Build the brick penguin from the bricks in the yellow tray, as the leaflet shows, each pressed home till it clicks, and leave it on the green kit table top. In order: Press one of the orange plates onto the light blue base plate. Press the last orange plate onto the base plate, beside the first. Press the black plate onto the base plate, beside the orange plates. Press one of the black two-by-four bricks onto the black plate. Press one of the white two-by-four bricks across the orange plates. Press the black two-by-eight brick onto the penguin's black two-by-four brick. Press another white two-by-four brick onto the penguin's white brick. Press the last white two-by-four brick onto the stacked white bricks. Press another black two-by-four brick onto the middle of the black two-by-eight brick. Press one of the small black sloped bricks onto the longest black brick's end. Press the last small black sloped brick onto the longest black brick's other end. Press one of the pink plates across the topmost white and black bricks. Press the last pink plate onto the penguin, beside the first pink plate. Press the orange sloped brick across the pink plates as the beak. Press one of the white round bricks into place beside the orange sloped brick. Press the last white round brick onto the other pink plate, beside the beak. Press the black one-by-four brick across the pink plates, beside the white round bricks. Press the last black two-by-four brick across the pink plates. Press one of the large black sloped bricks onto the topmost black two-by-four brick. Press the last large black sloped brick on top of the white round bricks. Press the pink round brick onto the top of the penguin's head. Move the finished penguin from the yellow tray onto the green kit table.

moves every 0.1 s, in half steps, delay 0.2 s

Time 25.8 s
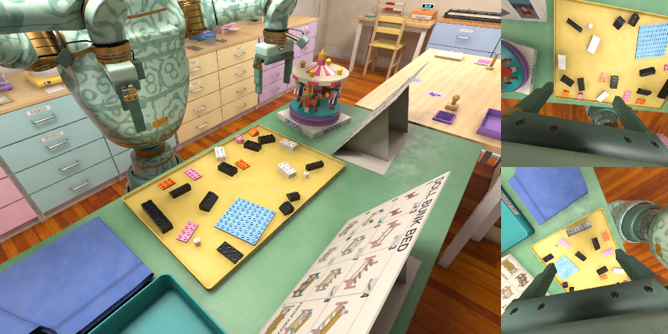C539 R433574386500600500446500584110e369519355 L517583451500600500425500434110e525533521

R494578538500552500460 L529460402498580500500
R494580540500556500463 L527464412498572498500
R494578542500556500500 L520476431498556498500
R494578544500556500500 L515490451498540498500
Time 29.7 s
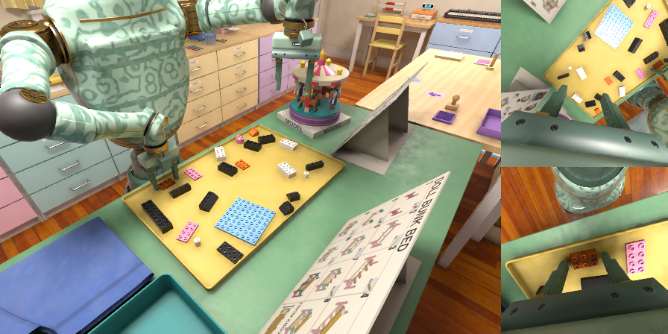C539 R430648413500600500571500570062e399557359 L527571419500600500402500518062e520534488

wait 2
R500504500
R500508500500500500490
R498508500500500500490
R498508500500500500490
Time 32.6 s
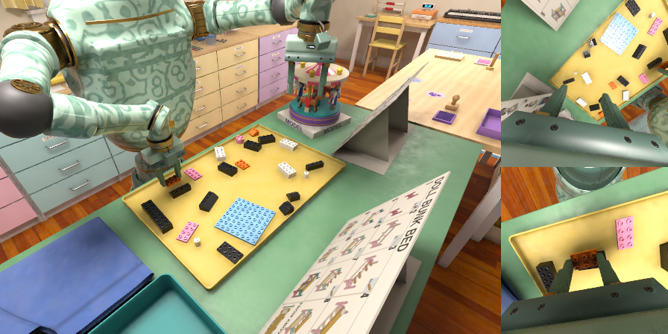C539 R438639406500600500571500570044e406551350 L535571411500600500402500518062e528534481

B514500500
B510500500
hold
hold
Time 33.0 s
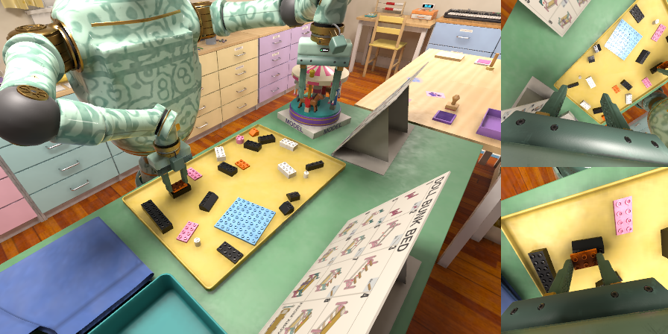C539 R443639400500600500571500570044e412551345 L541571406500600500402500518062e533534475

hold
hold
hold
hold
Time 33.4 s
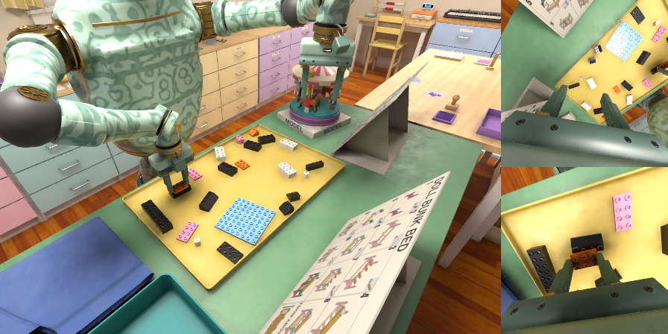C539 R444639400500600500571500570044e413551344 L542571405500600500402500518062e534534475

hold
R500498500
R508500496
R517500489500498500500
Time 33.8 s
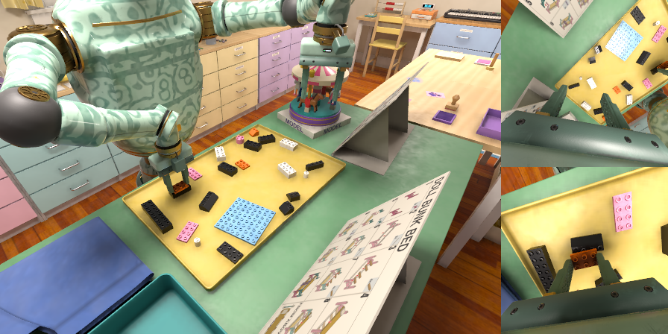C539 R444639400500600500571500570044e413551344 L542571405500600500402500518062e534534475

R535500480500494500500
R552498469498492500500
R574498458500490498500
R589498447500486498500
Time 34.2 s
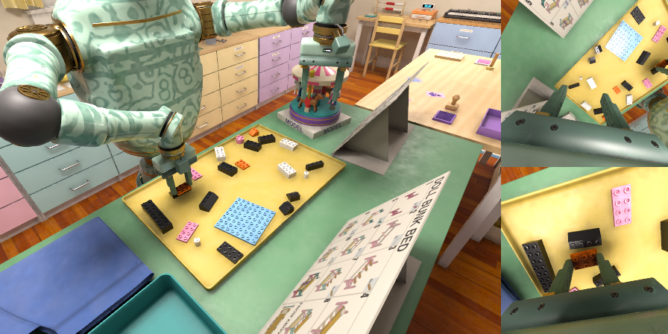C539 R448639397500600500570500572044e413550345 L542571405500600500402500518062e534534475

R599500440500484500500
R605500438500486498500
R605500438500486498500
R603498438498484498500
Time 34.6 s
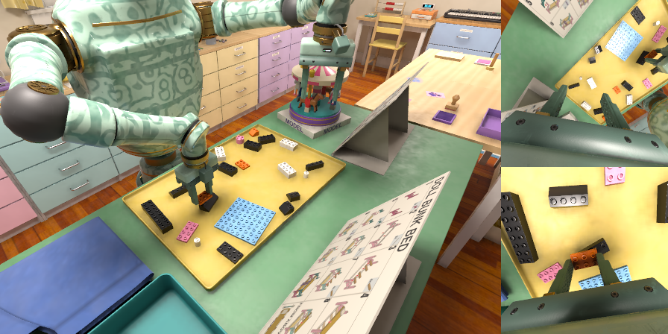C539 R466639386499600500562500578044e418550347 L542571405500600500402500518062e534534475

R593498445498486498500
R579500451498488498500
R560510463498490498500
R545518473498494498500
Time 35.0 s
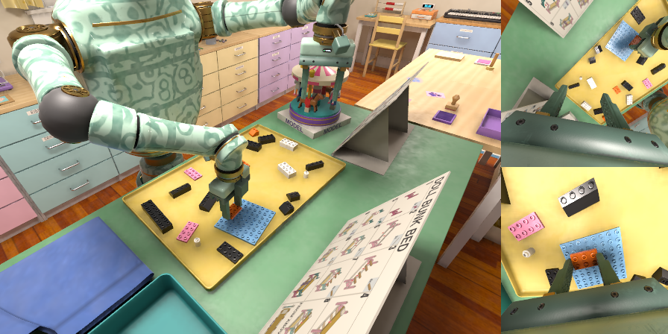C539 R488639373499600500554500584044e426554353 L542571405500600500402500518062e534534475

R525520487
R510518495500498498500
hold
hold
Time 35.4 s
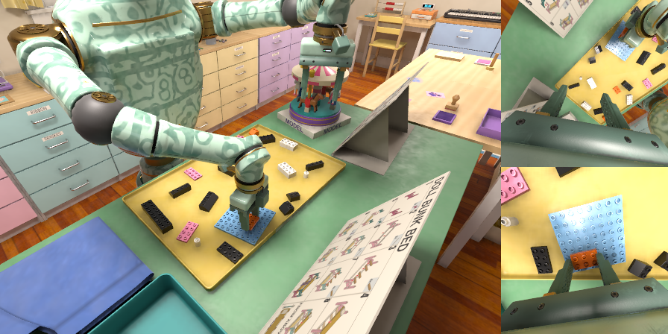C539 R498642367500600500550500587044e432560360 L542571405500600500402500518062e534534475

R498500500
hold
hold
hold
hold
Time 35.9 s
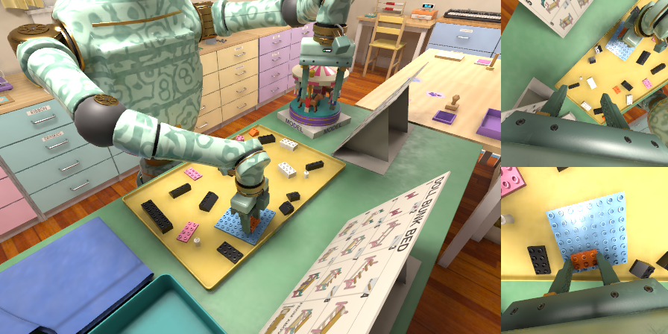C539 R499644366500600500549500587044e432561360 L542571405500600500402500518062e534534475

hold
R500498502
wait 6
R498500496
R497502490498502502500
R498504492
R500506498
R500506500
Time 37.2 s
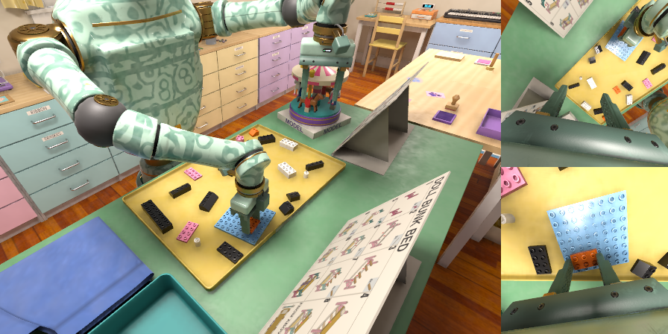C539 R498644365500600500549500587044e432561360 L542571405500600500402500518062e534534475

R500508500
R500510500
R498514500
R498520500500500500500
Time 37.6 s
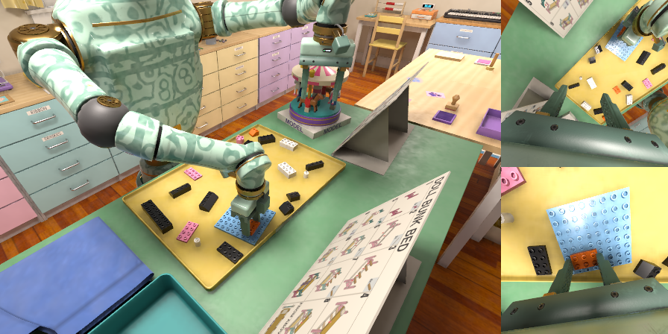C539 R499645365500600500550501587044e433562361 L542571405500600500402500518062e534534475

R498524500
R498526500
hold
hold
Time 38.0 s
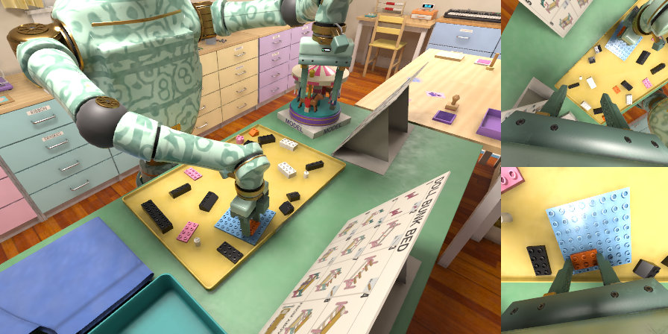C539 R499645365501600500549500587044e432563361 L541571405500600500402500518062e534534475

R498528500
R498532500
R498536500
R498538500
hold
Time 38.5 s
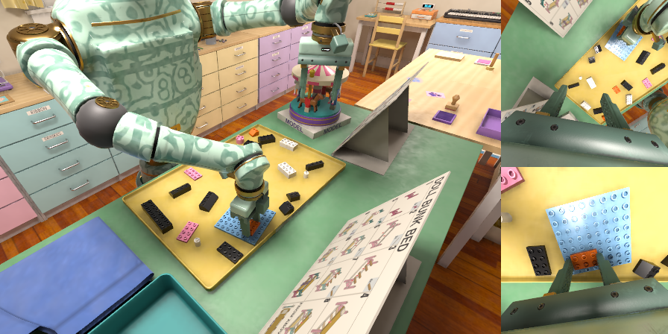C539 R499645365501600501549499587044e432563361 L541571405500600500402500518062e534534475

hold
R498516500
R498496500
R498492500
hold
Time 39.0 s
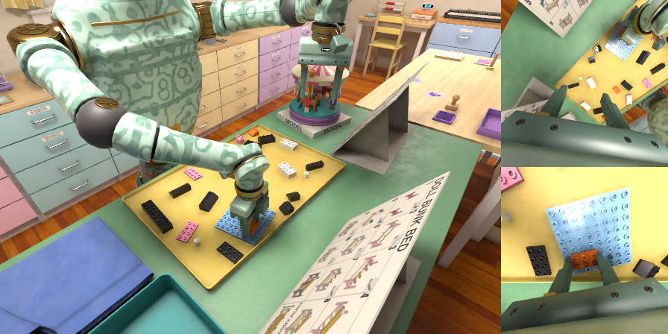C539 R499645365501600501549499587044e432563360 L541571405500600500402500518062e534534475

R498498500
R500504500
R500512500
R500520502
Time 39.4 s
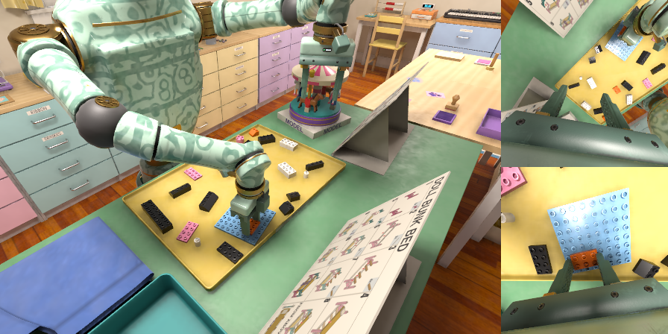C539 R498644365500600499550501587044e432562360 L542571405500600500402500518062e534534475

R498522500
R498528500
R498526500
hold
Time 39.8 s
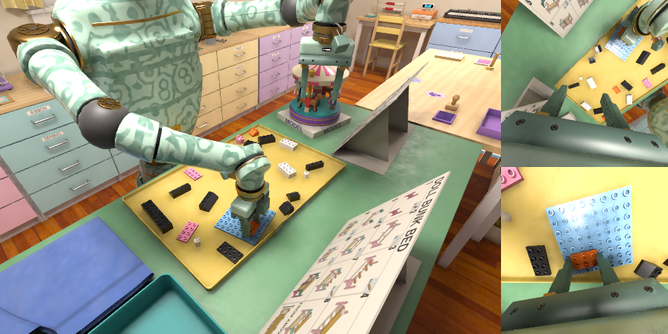C539 R499646365500600499549500587044e433564361 L541571405500600500402500518062e534534475

hold
R498530500
R498534500
R498538500
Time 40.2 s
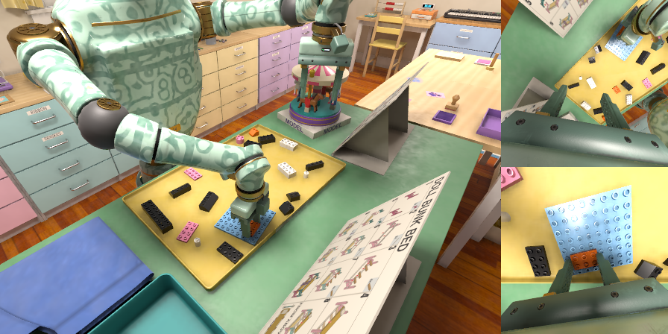C539 R499646365501600500549499587044e433564361 L541571405500600500402500518062e534534474

R498540500498502502500
hold
hold
R498516500
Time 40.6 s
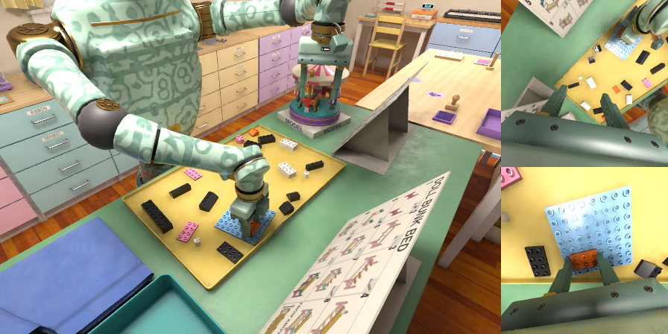C539 R499646365501600501549499587044e432564361 L541571405501600500402500518062e534534474

R498496500e504486498
R498492500
hold
R496498502
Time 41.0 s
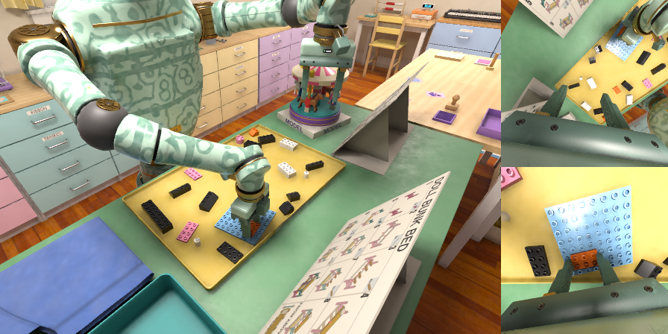C539 R499646365500600500550500587044e432563360 L542572405500600500402500518062e534534475

R498502500
R498508500
R498514500
R498518500
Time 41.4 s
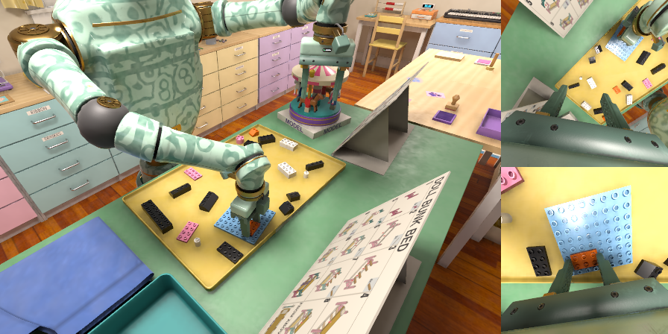C539 R499646365500600500550500587044e433562361 L542571405500600500402500518062e534534475

R498526500
hold
hold
R498512500 L498510500500502500500
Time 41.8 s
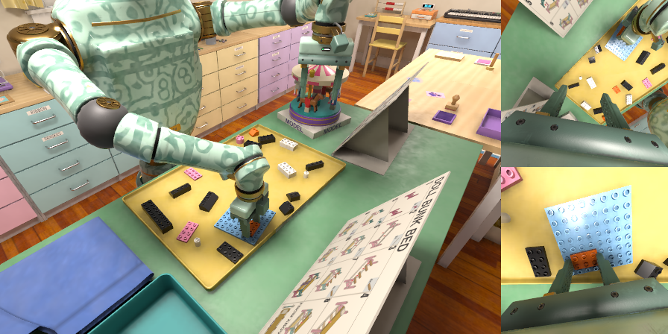C539 R499646365501600500550499587044e432563361 L541571405500600500402500518062e534534475

R498502500498500502511 L490518507500504500500
R498498500 L479532515500508502500
L465546524500512500500
R498490502 L452562533500518500500
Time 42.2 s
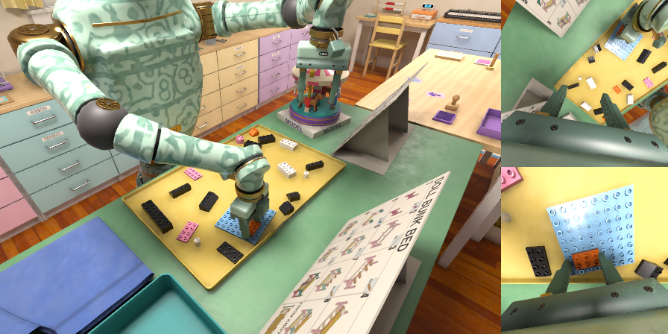C539 R499646365500600500550499587055e432563361 L540574406500600500402500520062e535535476

R498480500 L442574539500520500500
R493468490 L434580544500524502500
R489458479 L429580548500526502500
R478452459 L425578550500526500500
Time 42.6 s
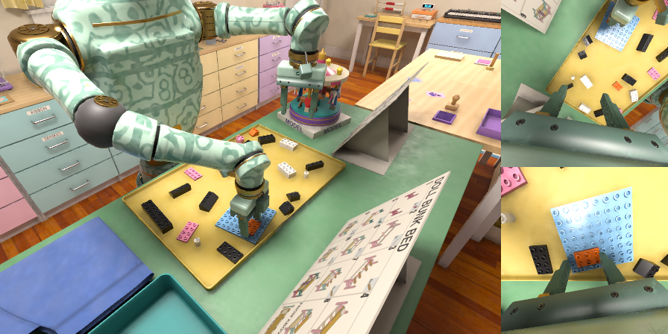C539 R498644365500600500550500587055e432562360 L531586412501600500405501531062e538544483

R465450442500500500492 L425580550500526500500e500560532
R453450420 L427580548500526502500e495564526
R446452403 L429580548500526502500e491562523
R446454403 L429580548500526500500e487560519
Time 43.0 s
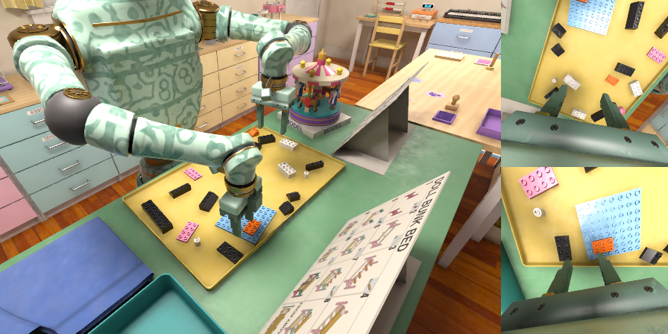C539 R492633355500600500550500587047e426555353 L513606424501600499414501551062e538556491

R449458413 L430578546500524500500e485560517
R458472432 L436578542502522502500e483560515
R471488450 L448578535502520502500
R484502471 L462568528500514500500
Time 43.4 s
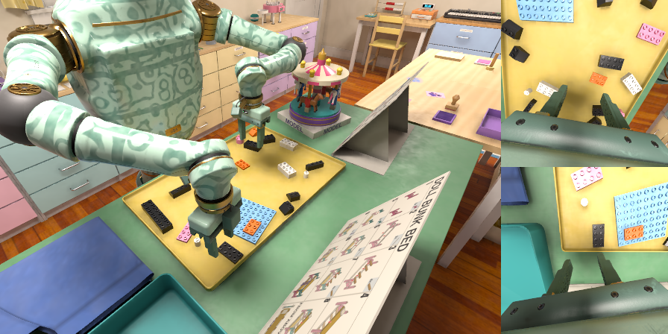C539 R481624335500600500550500587047e414550345 L498623433500600500425501567062e536569495

R493510488 L471556520500510500500
L483538511500506500500
L492522504
L498510502
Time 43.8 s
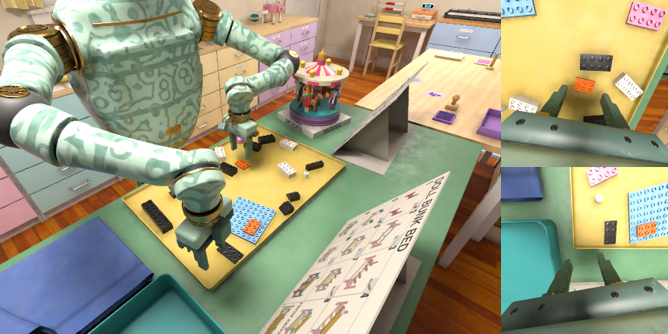C539 R478624330500600500550500587047e410550343 L490637439500600500433500574062e532580498

hold
hold
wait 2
L506512504500502500500
L512526505
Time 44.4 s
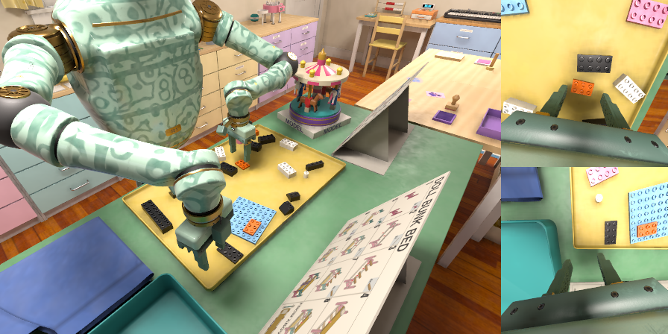C539 R478624330500600500550500587047e410550343 L490639439500600500433500574062e531582498

L508530504498502500500
L502526502
R498500500 L500520500
L500514500
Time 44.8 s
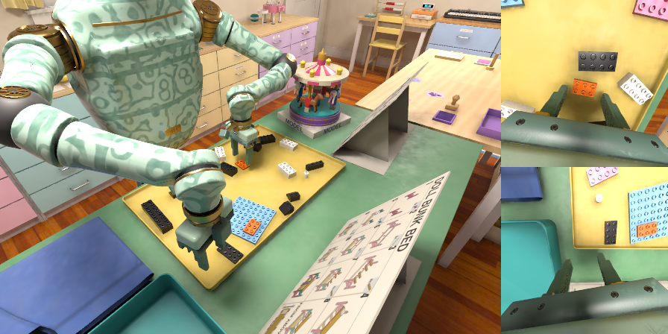C539 R479624330500600500550500587047e410550343 L492644440500600500434500575062e530584501

L498508500
L498504500
hold
L500500502
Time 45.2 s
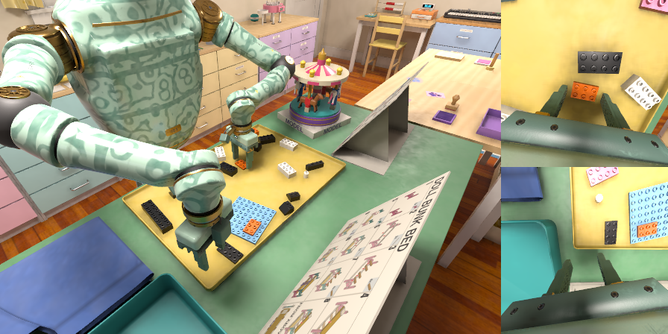C539 R478624330500600500550500587047e410550343 L492647439500600500434500575062e529585502

L500500502500500500480
hold
hold
hold
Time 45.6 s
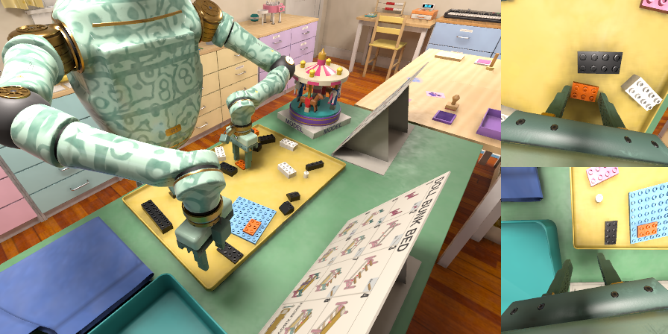C539 R478624330500600500550500587047e410550343 L492647440500600500434500575042e529586502

hold
L500504500
L500508500500500500460
L498506500500500500460
L498504502500500500490
L498504502502500500490
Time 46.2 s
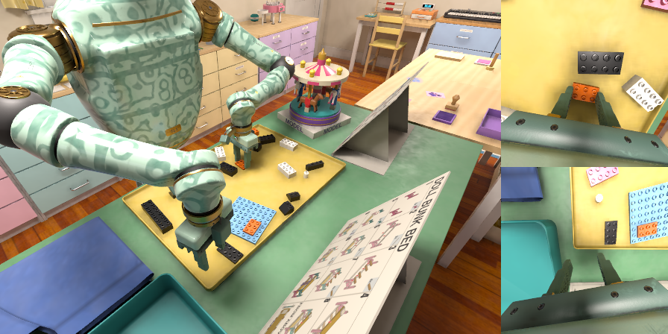C539 R478624330500600500550500587047e410550343 L492648439500600499434500575041e529586502

L498504502502500500490
hold
hold
hold
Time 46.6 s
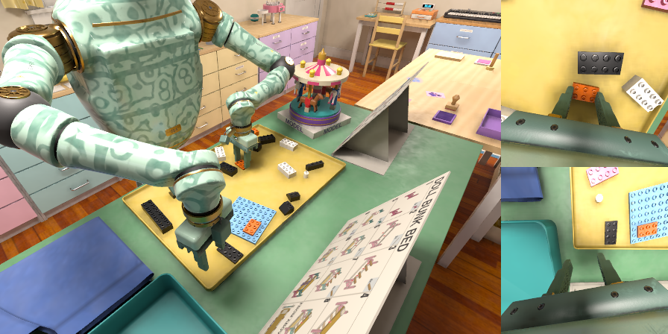C539 R478624330500600500550500587047e410550343 L492648439500600500434501575041e529586501

hold
L500488502
L500472500
L499456490500506500500
L497450480500512500500
L496466460500522500500
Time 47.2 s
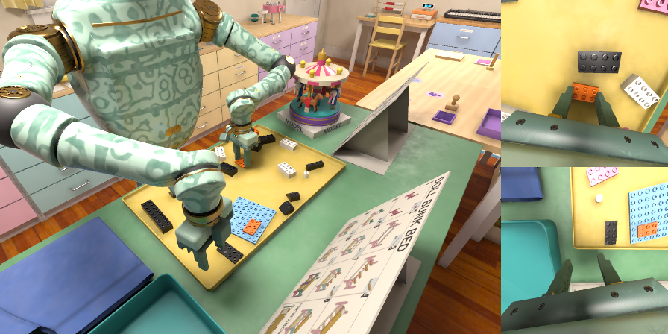C539 R478624330500600500550500587047e410550343 L492646440500600500434500575041e529584501

L495486438500534500500
L491496414500548500500
L490498396498558500500e469514412
L489500384498564500500
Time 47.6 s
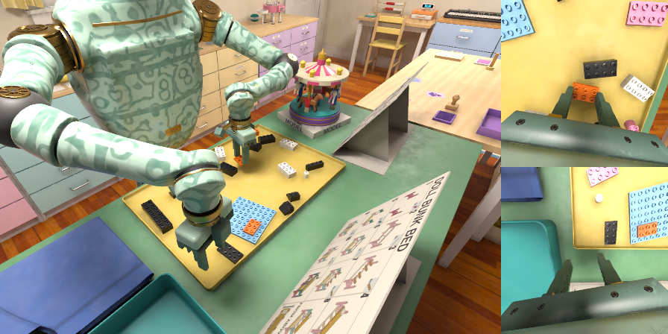C539 R478624330500600500550500587047e410550343 L491638431500600500447500585041e530581492

L489500380498568500500
L489498378496570500500
L489498380496568500500
L490500390496560498500
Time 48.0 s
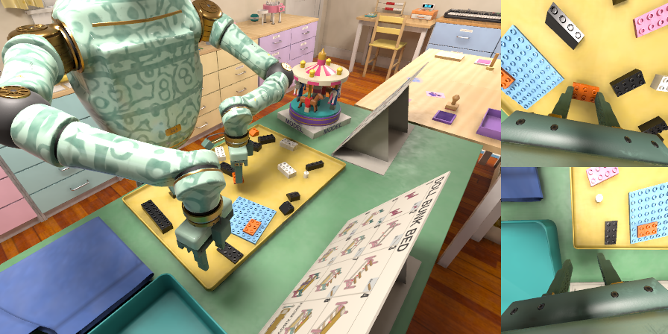C539 R478624330500600500550500587047e410550343 L489638407500600501491499600041e522583471

L491502404496552498500
L494512428496540500500
L497522450496530500500
L498524472496518498500
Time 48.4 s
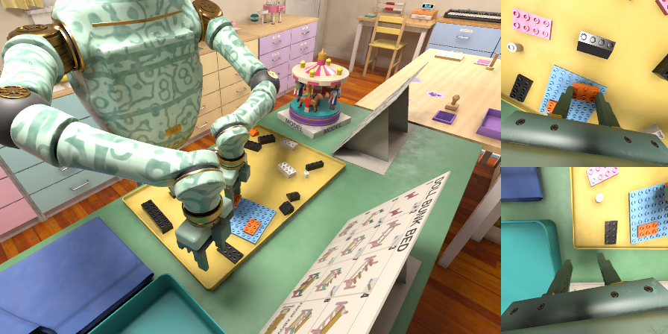C539 R478624330500600500550500587047e410550343 L487639384500600501536499593041e509582452

L499520488
L500512498
L500504500500500500500
hold
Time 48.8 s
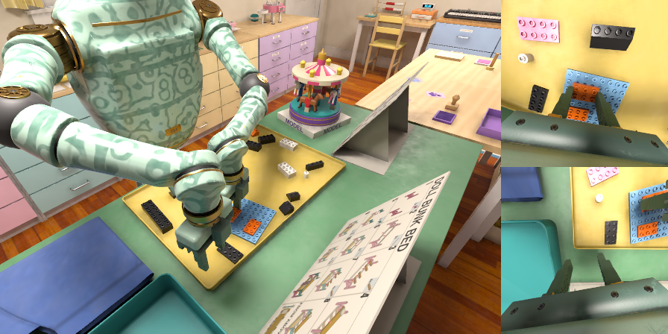C539 R478624330500600500550500587047e410550343 L487643376500600500549500587041e502582447

hold
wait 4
L500502500500502500500
L498504500
L498504500
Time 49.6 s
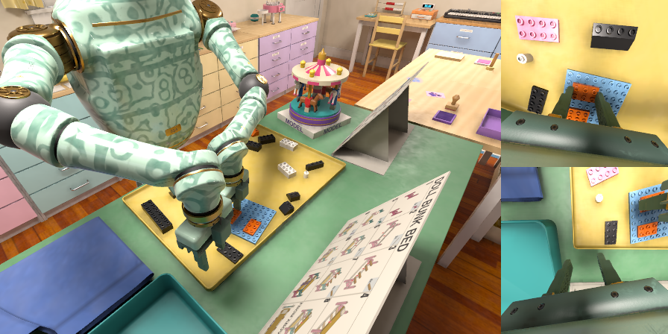C539 R478624330500600500550500587047e410550343 L487644376500600500549500587041e502583447

L498504502
L498506502
L500508500
L500512500
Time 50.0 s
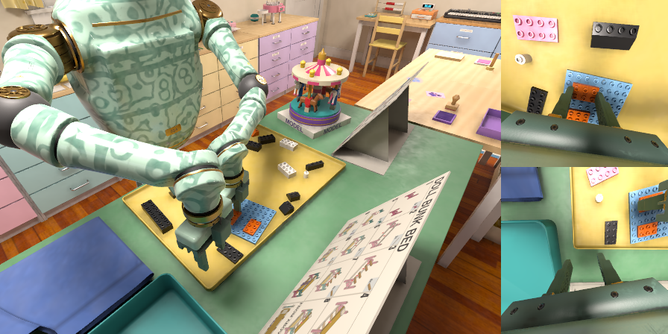C539 R478624330500600500550500587047e410550343 L487645376500600500550500587041e501583447

L500516502
L500524502
L500528502
L500526502
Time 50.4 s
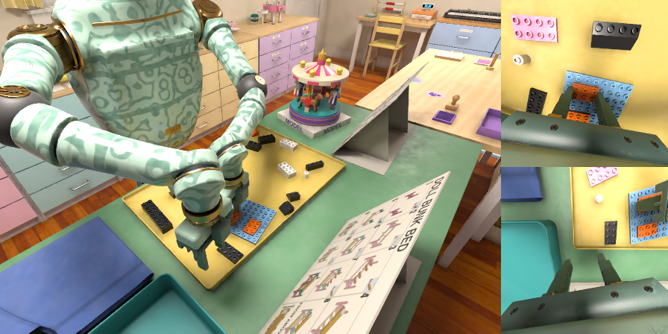C539 R478624330500600500550500587047e410550343 L487646376500600500550500586041e501583447

hold
hold
L500512502
L500502502
